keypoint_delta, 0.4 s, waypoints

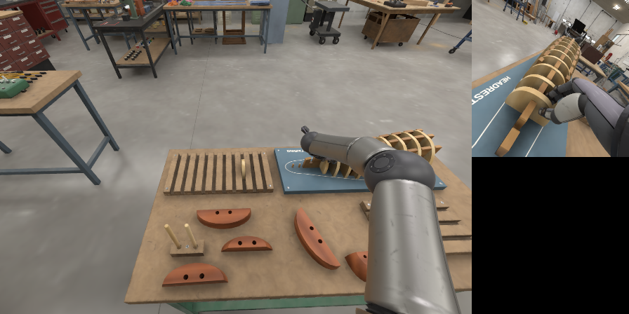R 357 554 516, 12 94 32, 99 -12 -2, 7, tips 12 28 104, 19 47 105, 5 48 105, -9 36 47. Base. Camera 647, 0 72 69, 100 0 0

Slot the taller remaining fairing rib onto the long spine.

R489514500528497500513495500t503517494i498490496m499493497r500500500 B500500500
